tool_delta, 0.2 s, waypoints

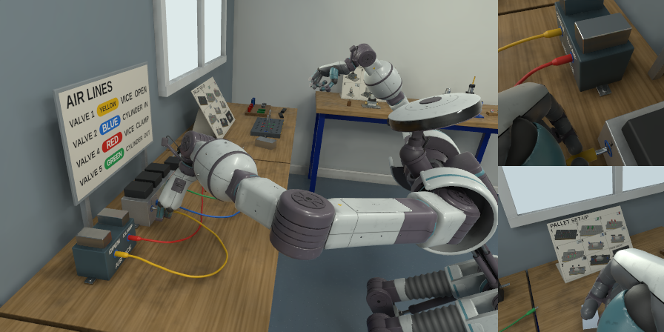R 326 326 1574, -46 79 -41, -67 -1 74, 8, tips 24 38 133, 26 78 135, 9 55 93. L -244 605 958, -32 83 46, 18 -42 89, 0, tips 26 -48 133, 27 -75 136, 9 -56 78. Base. Camera 657, 2 41 91, 100 -5 0

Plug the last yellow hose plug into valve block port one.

R501500501t500500500i500500500m499500500 L505500502500500500501t500490494i501509496m500500500 B500500500
